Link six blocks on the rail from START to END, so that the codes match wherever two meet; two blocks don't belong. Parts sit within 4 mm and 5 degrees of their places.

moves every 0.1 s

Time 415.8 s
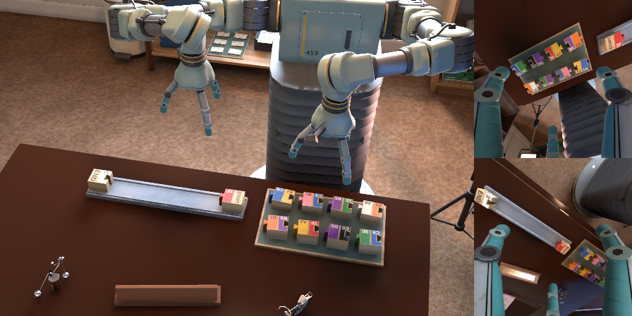C544 R476744547500600500599500488142t500418647i571541647m429541647e432710596 L554748510500600500401500512142t500582647i571459647m429459647e619693538

R501499501 L501499501
B500497496
B498488486
B496475472
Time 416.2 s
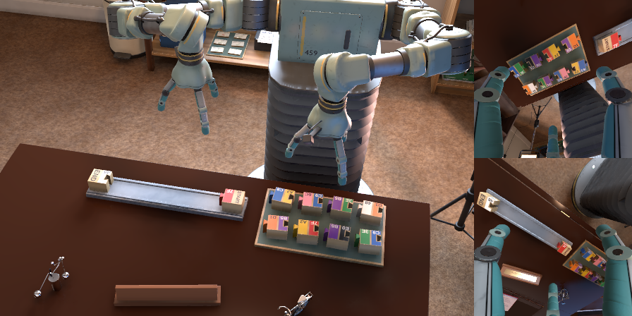C544 R473744549499600500599501486142t500418647i571541647m429541647e430710598 L550749511499600500401499514142t500582647i571459647m429459647e616693538

B493462457
B491452445
B489444437
B488440432
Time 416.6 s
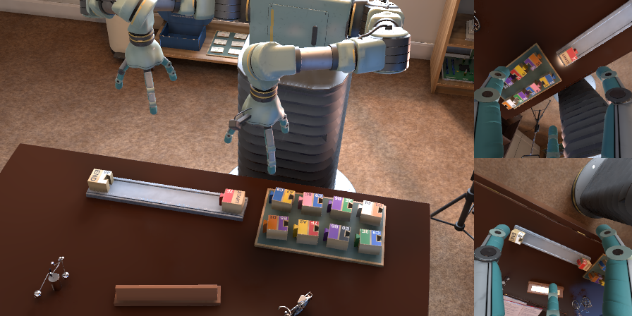C544 R439745572500600500596500471142t500418647i571541647m429541647e409711624 L510749522500600500404500529142t500582647i571459647m429459647e584693538

B488439430
B488442432
B489446438
B490453447
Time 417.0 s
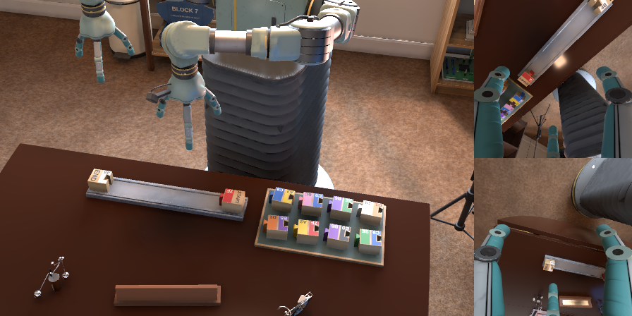C544 R407745605501600500589500454142t500418647i571541647m429541647e386710661 L467748543500600500411500546142t500582647i571459647m429459647e543693545

B493463458
L504499499 B496476471
B499489486
hold
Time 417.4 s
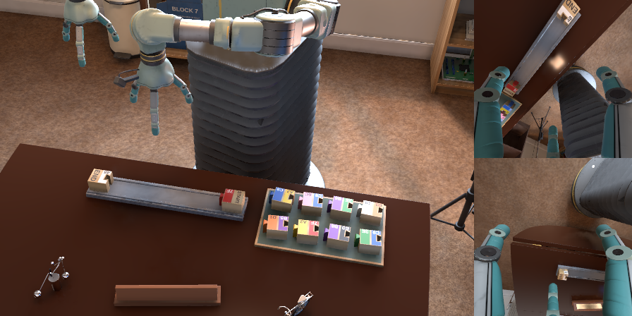C544 R397745619501600500585499448142t500418647i571541647m429541647e378710680 L452748553500600500415500552142t500582647i571459647m429459647e524693550

hold
R502498500
hold
hold
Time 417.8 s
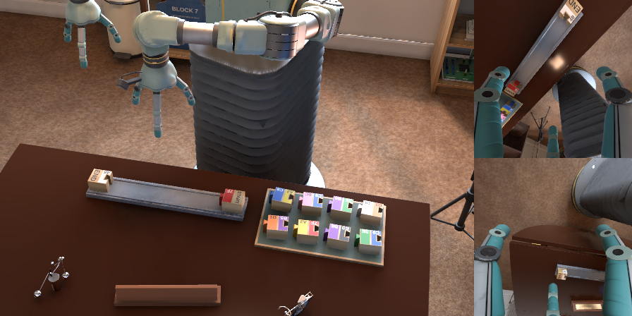C544 R398744618500600500585500448142t500418647i571541647m429541647e378710680 L453748552500600500415500552142t500582647i571459647m429459647e524693550

hold
hold
R503498499
hold
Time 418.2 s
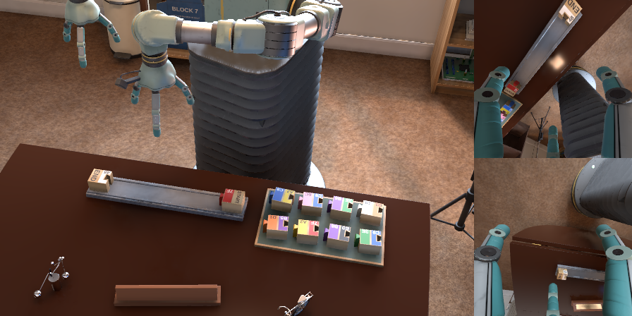C544 R398744618500600500585500448142t500418647i571541647m429541647e378710680 L453748552500600500415500552142t500582647i571459647m429459647e524693550

hold
hold
L507500498500497500500t500497500i497502500m503502500
L514501494500494499500t500488500i490506500m510506500
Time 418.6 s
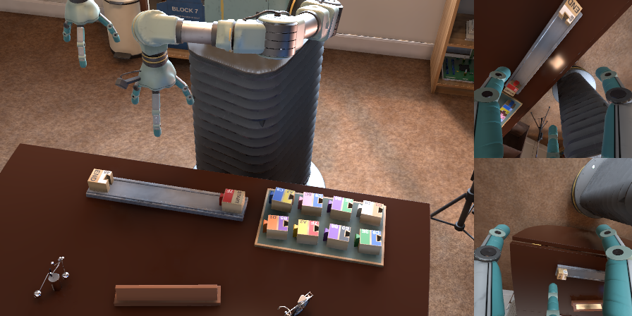C544 R397744618500600500585500448142t500418647i571541647m429541647e378710681 L454749552500600500414500551142t500580647i569460647m431460647e524693550

L528504486501486498500t500488500i490506500m510506500
L541507479502478497500t500490500i491505500m509505500
L553510472504470496500t500494500i490505500m510505500
L560511469504464496500t500495500i490505500m510505500
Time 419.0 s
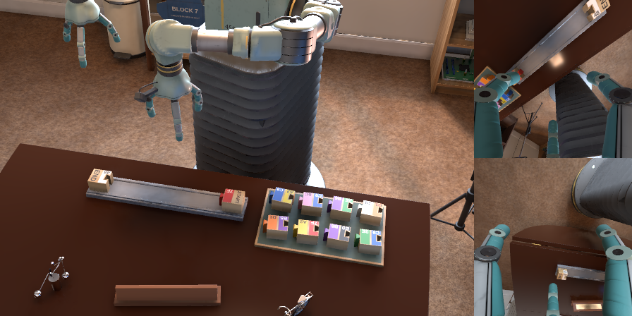C544 R397744618500600500585500448142t500418647i571541647m429541647e378710680 L466751546503600503405502530113t500566647i555468647m445468647e533694546

L563512467505460496500t500495500i491506500m509506500
L562511468505458496500t500494500i491506500m509506500
L560511469506458496500t500493500i490506500m510506500
L558511470507458497500t500492500i490505500m510505500
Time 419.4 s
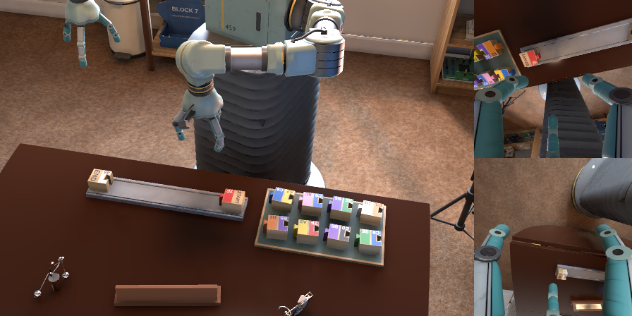C544 R398744618500600500585500448142t500418647i571541647m429541647e378710681 L484755536504599510401505486090t500558647i544475647m456475647e550698541

L557511471507458498500t500491500i490505500m510505500
L557511471507458499500t500491500i496502500m504502500
L556510472507458500500t500492500i496502500m504502500
L556510472507458500500t500490500
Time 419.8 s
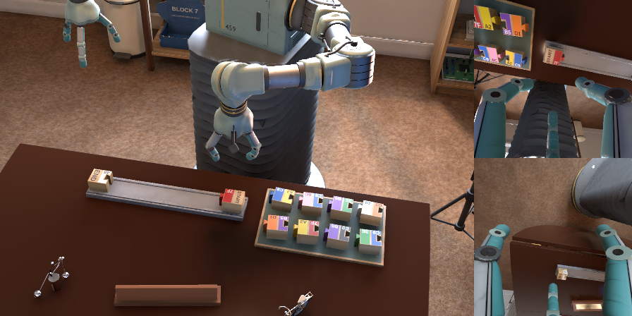C544 R398744618500600500585500448142t500418647i571541647m429541647e378710681 L501758527498598519417509445073t500547647i537478647m463478647e567704539

L555510472507458501500t500495499i491506498m509506498
L555510472507458502500t500498500i499501500m501501500
L556510472506458503500t500498500
L557511472506458503500
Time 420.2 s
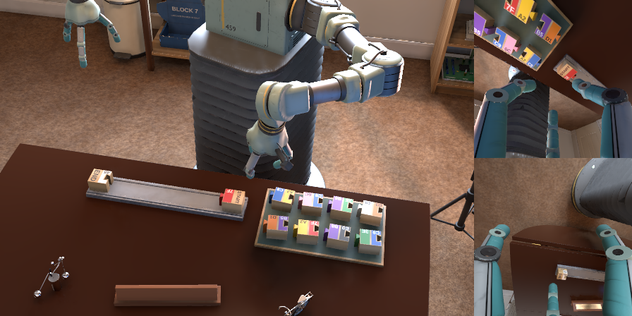C544 R398744618500600500585500448142t500418647i571541647m429541647e378710681 L518762518487596523449513415065t500542647i535480647m465480647e584710540

L558510471505458504500
L559511471505458505500
L561513470504458505500
L561517470504458506500
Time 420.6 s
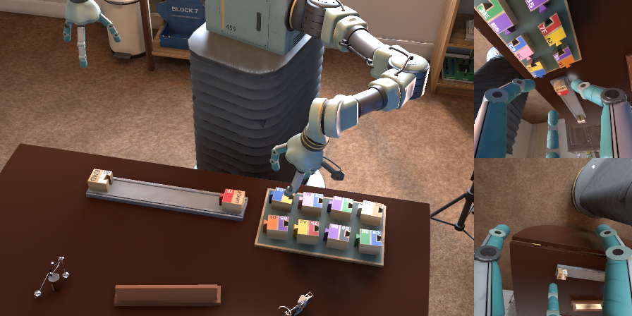C544 R398744618500600500585500448142t500418647i571541647m429541647e378710681 L535766508472594519490517402066t500542647i535480647m465480647e600716545

L558529471503458506500
L551541473502460506500
L531551481502469505500
L512553490501480503500
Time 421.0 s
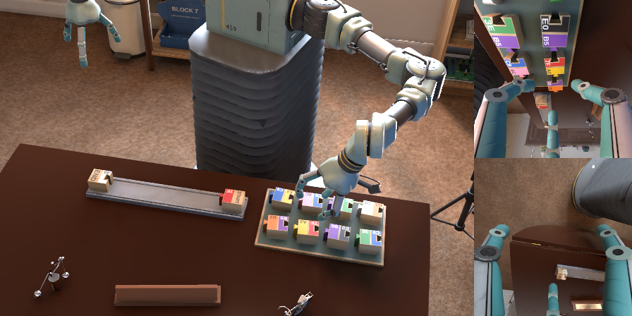C544 R398744618500600500585500448142t500418647i571541647m429541647e378710681 L549778500461592508528520406066t500541647i535480647m465480647e613724552

L497545498500490502500
L493533501
L494518502
hold
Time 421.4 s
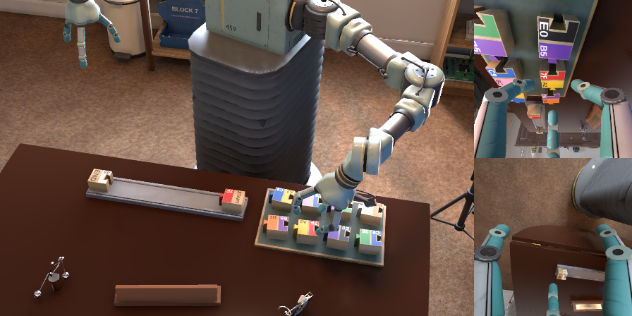C544 R398744618500600500585500448142t500418647i571541647m429541647e378710680 L548789499460591506534520408066t500541647i535480647m465480647e614729553

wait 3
L500499501
hold
L500498502
hold
hold
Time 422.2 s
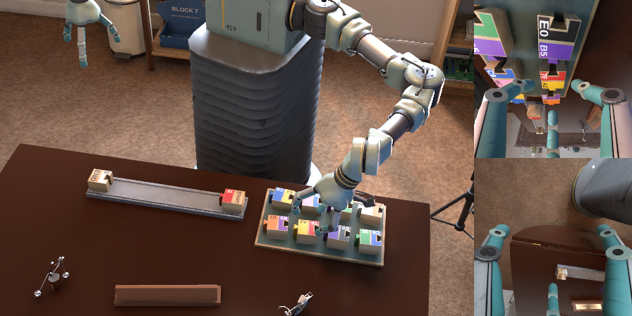C544 R398744618500600500585500448142t500418647i571541647m429541647e378710680 L548789500460591505533520408066t500541647i535480647m465480647e614729553

hold
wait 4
L497501502
L495504503
L492513504
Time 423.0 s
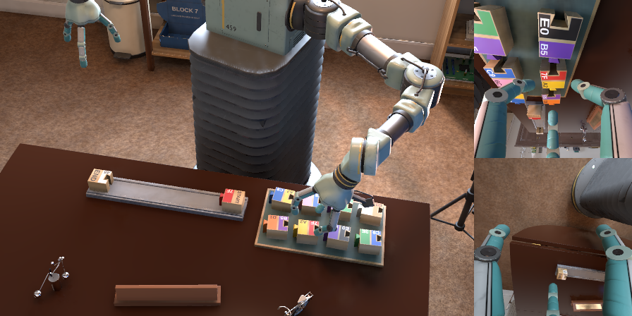C544 R398744618500600500585500448142t500418647i571541647m429541647e378710680 L547790500459591505533520408066t500541647i535480647m465480647e614729553

L492521504t500495500i496502500m504502500
L493525503t500489500i495503500m505503500
L495524502t500494500
L497519501t500495500i495503500m505503500
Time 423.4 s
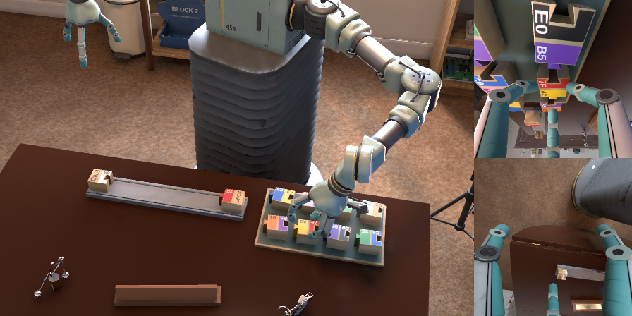C544 R398744618500600500585500448142t500418647i571541647m429541647e378710680 L545797500459591505533520408054t500534647i531482647m469482647e612732552

L499516502i498501499m502501499
Lt500491498i492505498m508504498
L500504502t500490497i492507497m508505497
L500501502t500489497i491508497m509505497
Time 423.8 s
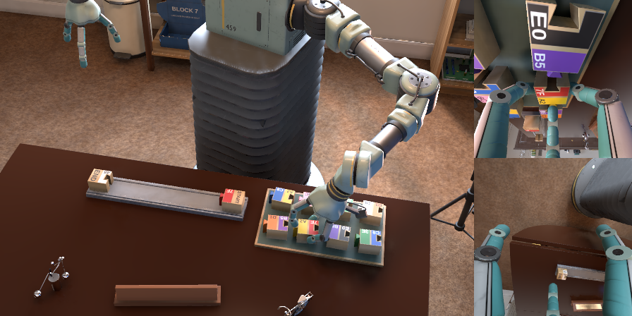C544 R398744618500600500585500448142t500418647i571541647m429541647e378710680 L544800500459591505533520408047t500533647i528481646m476486645e612733552

Lt500489497i490510497m506504498
Li489511496m507504497
Lt500488496i489512496m508505497
Lt500487496
hold
Lt500488496
Li490512496m507504497
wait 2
L500496502t500487496i489513495m508505497
L500490502
L500477502
L498464502
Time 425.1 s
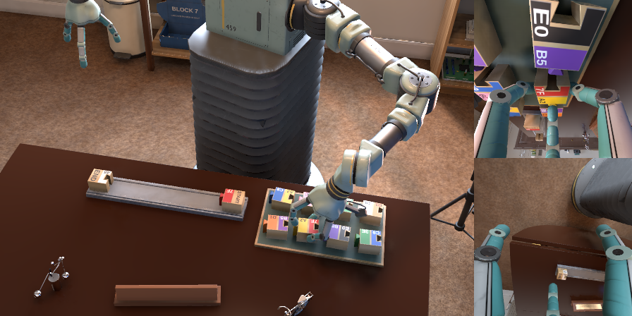C544 R398744618500600500585500448142t500418647i571541647m429541647e378710680 L544799501460591506533520408046t500533646i529482646m477486645e612733552

L487454507
L472452514500501500500i489514495
L454460522
L440473528500502501500e476491484
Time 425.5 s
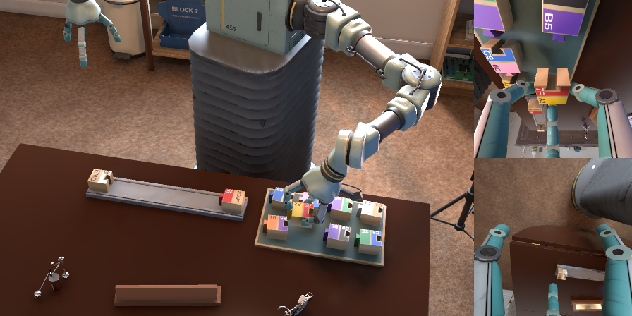C544 R398744618500600500585500448142t500418647i571541647m429541647e378710680 L538785503459591506533520408046t500533647i529482646m477486645e611729551

L432485531500502501500
L427493534500503501500
L426496534499503502500
L426498534
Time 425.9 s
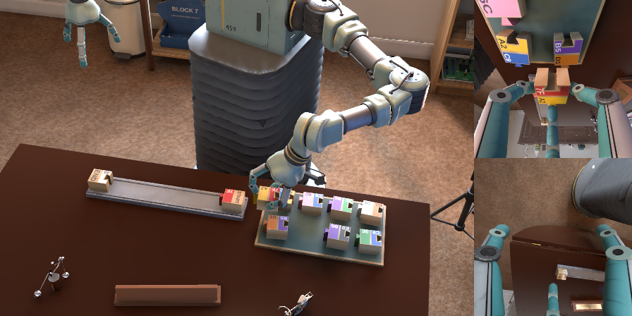C544 R398744618500600500585500448142t500418647i571541647m429541647e378711680 L516782513459591506530520407046t500533647i529482646m477486645e601727545

L428500534500502502500
L432501533500502502500
L440505529
L450508524i490514495m506505497
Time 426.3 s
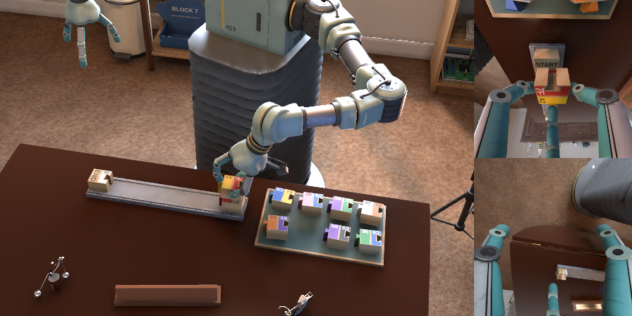C544 R398744618500600500585500448142t500418647i571541647m429541647e378710680 L495783523458590507528521406046t500533647i529482646m477486645e587729540

L464509518
L477508512
L488504507
hold
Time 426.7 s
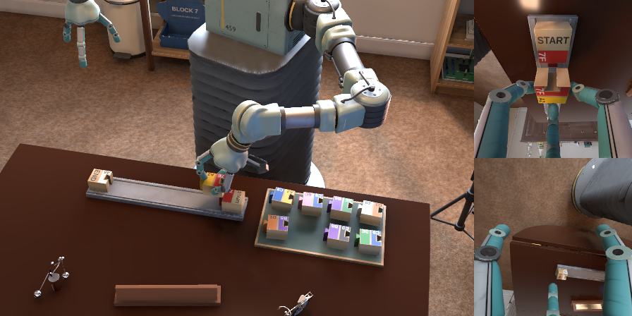C544 R398744618500600500585500448142t500418647i571541647m429541647e378711681 L485785527457590507528521406042t500533646i530482646m482490642e579731538

L499500502t500488497i490514496m500499501
hold
Lt500489497i491512497
Lt500490497m499500501
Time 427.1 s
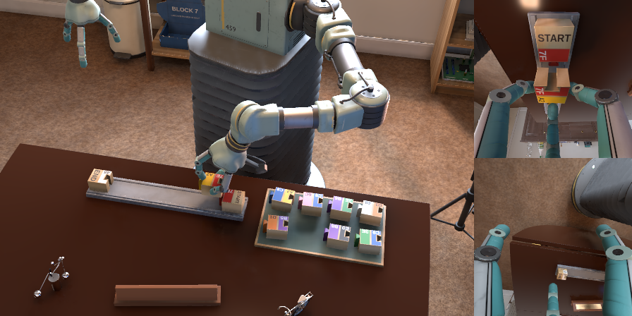C544 R398744618500600500585500448142t500418647i571541647m429541647e378711681 L484786528457590507528521406043t500532647i531482647m482489643e579732538

Lt500491497i492510497m498499501
Lt500492498i493509497m497498501
L501498500t500493498i493508498m497498501
L502498500m497498501
hold
